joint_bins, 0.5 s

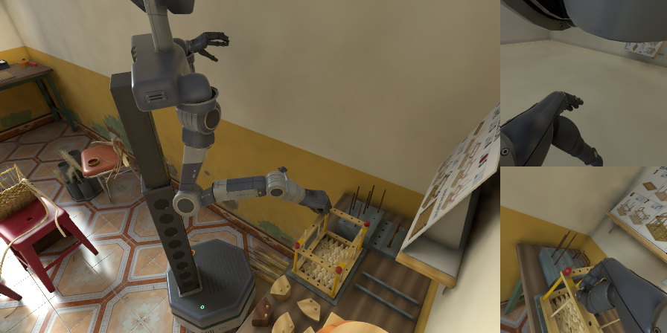R joints -34 -17 57 106 21 -44 -6, 438 -372 190, 28 -4 -96, 92 -27 28, 0, tips 17 41 122, 17 62 127, 5 51 122, -10 40 66, -21 39 60. L joints 91 33 6 135 118 -94 -41, 280 317 601, 89 -2 -45, -35 58 -73, 96, tips 15 12 123, 21 -106 124, 4 -106 125, -13 -107 122, -28 -104 102. Torso joints 764. Base. Camera -6 -992 980, 23 76 -62, 95 -32 -5

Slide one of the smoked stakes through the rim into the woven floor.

128 128 128 128 128 128 128 18 127 123 128 127 127 128 128 128 128 128 128 128 128 128 128 128 128 128 128 128 128 128 255 128 128 128 128 128 128 128 128 128 128 128 128 128 128 128 128 128 128 128
